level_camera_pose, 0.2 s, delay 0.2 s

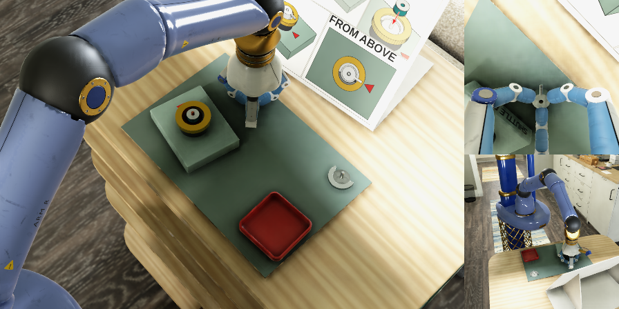R 32 922 612, 0 100 1, 82 1 -57, 19, tips 0 -18 132, 15 8 131, -15 9 131. Base. Camera 933, 0 87 49, 100 0 0
R508730403500600501582501443019t500500500i500500500m500500500 B500500500

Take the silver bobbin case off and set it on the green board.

R508730403500600501580501440023t500497500i502500500m499501500
